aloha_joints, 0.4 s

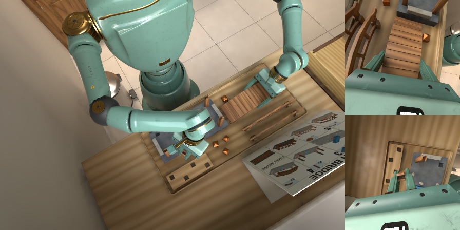R joints 95 12 -85 72 117 -134 -9, 589 -120 147, 14 -36 -92, -91 -42 3, 16. L joints 69 62 -73 94 -92 74 -87, 497 258 50, 3 -59 -81, -100 -5 0, 86. Torso joints 291. Base. Camera 715 -136 923, -34 6 -94, 45 89 -11
[1.203, 1.074, -1.271, 1.633, -1.610, 1.296, -1.525, 0.78, 1.661, 0.211, -1.491, 1.250, 2.037, -2.341, -0.162, 0.14, 0.291, 0.000, 0.000, 0.000]

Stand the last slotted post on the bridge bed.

[1.203, 1.074, -1.272, 1.635, -1.613, 1.293, -1.523, 0.69, 1.639, 0.357, -1.449, 1.539, 2.062, -2.359, -0.320, 0.00, 0.291, 0.000, 0.000, 0.000]
